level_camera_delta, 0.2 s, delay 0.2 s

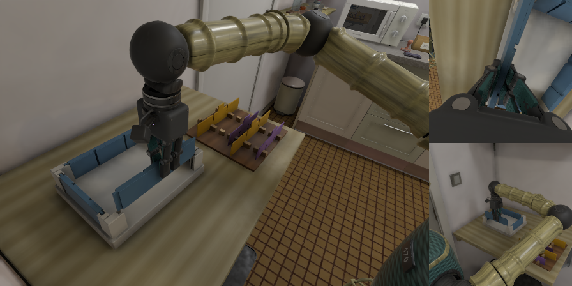R -70 355 354, 0 100 -1, -81 1 59, 12. Camera 471, 6 63 77, 100 -10 0

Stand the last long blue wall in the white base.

R500509500500500500495
